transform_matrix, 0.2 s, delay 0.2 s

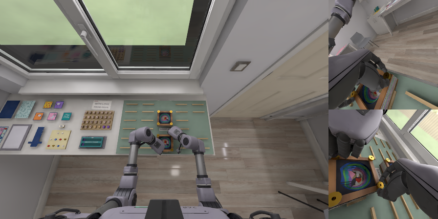R 338 -58 76, 3 3 -100, 70 71 4, 9, tips 15 30 124, 22 63 125, 5 44 65, -12 42 58, -27 39 53. L 235 44 76, -3 -3 -100, 64 76 -4, 9, tips 15 -30 124, 22 -63 125, 5 -44 63, -12 -42 56, -28 -40 51. Base. Head 0 69. Camera 216 0 924, 36 0 -93, 0 -100 0
right matrix: -0.713 0.700 0.032 0.338 0.701 0.712 0.028 -0.058 -0.003 0.042 -0.999 0.076; gripper: 0.009; thumb: 0.015 0.030 0.124; index: 0.022 0.063 0.125; middle: 0.005 0.044 0.065; ring: -0.012 0.042 0.058; little: -0.027 0.039 0.053
left matrix: -0.764 0.645 -0.025 0.235 0.645 0.763 -0.032 0.044 -0.001 -0.041 -0.999 0.076; gripper: 0.009; thumb: 0.015 -0.030 0.124; index: 0.022 -0.063 0.125; middle: 0.005 -0.044 0.063; ring: -0.012 -0.042 0.056; little: -0.028 -0.040 0.051
base: 0.000 0.000 0.000
head: 0.002 1.198

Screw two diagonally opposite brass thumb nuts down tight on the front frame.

right matrix: -1.000 0.000 0.002 0.339 0.000 0.999 0.037 -0.057 -0.002 0.037 -0.999 0.075; gripper: 0.012; thumb: 0.015 0.028 0.124; index: 0.022 0.066 0.125; little: -0.027 0.038 0.053
left matrix: -1.000 0.023 0.006 0.236 0.022 0.999 -0.037 0.048 -0.007 -0.037 -0.999 0.075; gripper: 0.014; thumb: 0.015 -0.027 0.124; index: 0.022 -0.068 0.125; middle: 0.005 -0.045 0.063; little: -0.027 -0.040 0.051
head: -0.001 1.198
